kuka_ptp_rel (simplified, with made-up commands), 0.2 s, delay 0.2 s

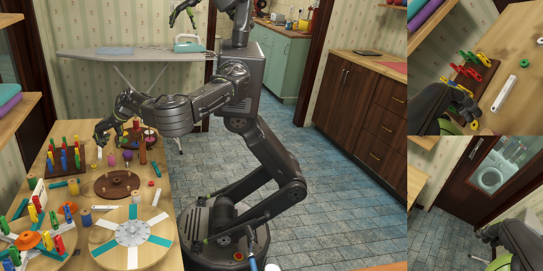R joints 46 111 2 114 114 -91 24, 287 -400 1207, 0 0 -100, 100 0 0, 96, tips 15 -12 123, 21 106 124, 4 106 125, -13 107 122, -28 104 102. L joints 91 64 -104 121 50 -58 64, 470 240 871, 0 0 -100, -99 11 0, 42, tips 15 -19 124, 24 -75 125, 6 -76 126, -10 -40 66, -22 -39 60. Torso joints 371. Base. Camera 99 1139 1437, 3 -87 -49, -100 -6 5

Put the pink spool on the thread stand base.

L: PTP_REL {A1 0.04, A2 -0.05, A3 0.01, A4 -0.03, A5 0.05, A6 -0.03, A7 0.00}
